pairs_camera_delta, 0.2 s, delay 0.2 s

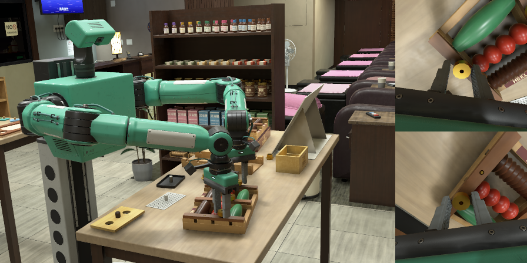R 70 228 1319, 5 97 24, -52 -18 83, 34. L 137 167 1553, 5 97 24, -92 14 -36, 34. Base. Camera 608, -5 -97 -24

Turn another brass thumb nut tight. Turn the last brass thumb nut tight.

R: position x=+0 y=+2 z=+1 rotation rx=-2.3 ry=-47.5 rz=-11.7 | L: position x=+0 y=+2 z=+0 rotation rx=-2.3 ry=-47.6 rz=-11.7 | base forward=+0 left=+0 turn_left=+0.0
